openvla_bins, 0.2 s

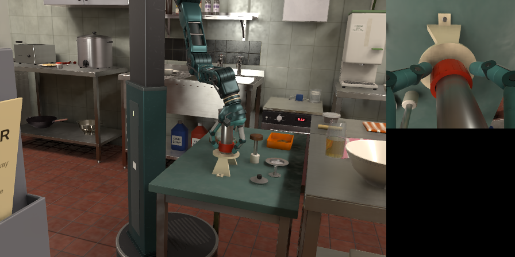R 120 60 1257, -14 91 39, -65 -38 65, 60, tips 0 -38 152, 33 19 152, -33 19 152. Base. Camera 1278, 3 -96 -26

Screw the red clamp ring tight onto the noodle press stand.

128 128 128 131 48 107 113 128 128 128 128 128 128 128 128 128 128 128 128
